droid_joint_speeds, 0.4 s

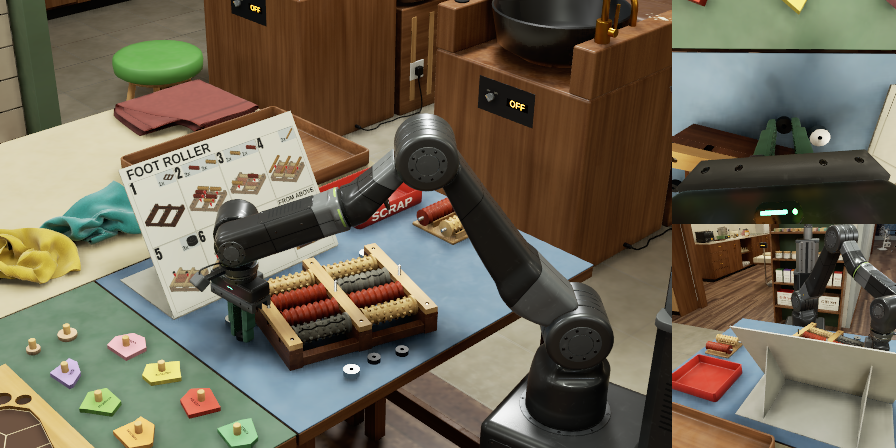R joints -35 46 65 0 69 -48, 586 286 20, 0 0 -100, 99 -13 0, 21. Torso joints 299. Base. Camera -529 1541 1168, 51 -71 -48, -81 -58 -1

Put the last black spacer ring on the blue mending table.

[0.00, 0.01, 0.01, 0.00, -0.02, 0.00, 0.63, 0.000, 0.000, 0.000, 0.000]
